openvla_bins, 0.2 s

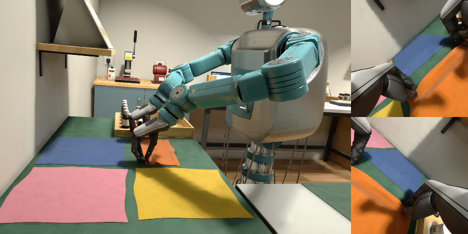R -142 79 1007, -10 98 19, -98 -6 -19, 0, tips 15 38 125, 17 52 126, 7 44 64. L -98 124 828, -10 96 26, 98 5 18, 0, tips 16 -39 125, 21 -53 126, 5 -49 125. Base. Camera 1131, 9 -97 -22

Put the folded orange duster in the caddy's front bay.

128 127 128 128 128 128 0 128 128 128 128 128 128 128 128 128 128 127 128 128 128 128 0 128 128 128 128 128 128 128 128 128 128 128 128
